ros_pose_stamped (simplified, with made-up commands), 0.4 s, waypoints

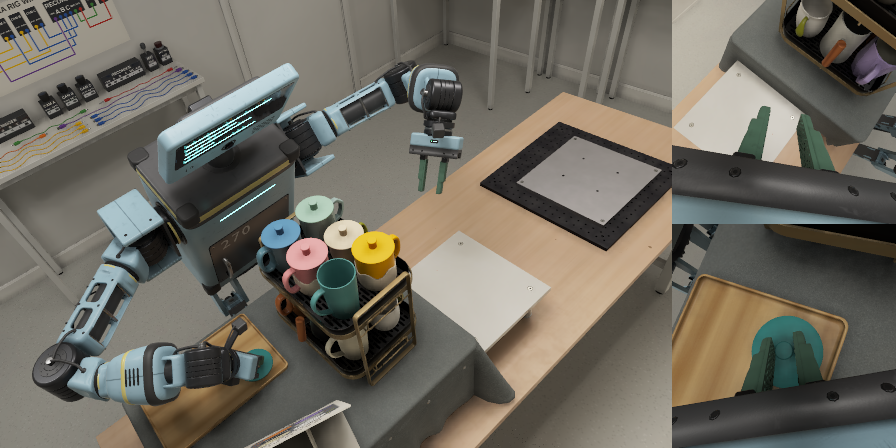R 397 -219 253, -29 49 -82, 86 50 -1, 22. L 477 309 453, 24 -52 -82, -91 -42 0, 31. Base. Camera 1081 -349 1237, -61 38 -69, 65 74 -16
right_pose: {position: {x: 0.3969, y: -0.2185, z: 0.2532}, orientation: {x: -0.477, y: -0.827, z: -0.144, w: 0.261}}
right_gripper: {position: 0.0216}
left_pose: {position: {x: 0.4771, y: 0.3086, z: 0.4528}, orientation: {x: 0.804, y: -0.513, z: 0.254, w: 0.161}}
left_gripper: {position: 0.0312}
base: {forward: 0.0000, left: 0.0000, turn_left: 0.000}

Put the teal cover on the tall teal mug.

right_pose: {position: {x: 0.3969, y: -0.2185, z: 0.2562}, orientation: {x: -0.477, y: -0.827, z: -0.144, w: 0.260}}
right_gripper: {position: 0.0000}
base: {forward: -0.0001, left: 0.0001, turn_left: 0.000}
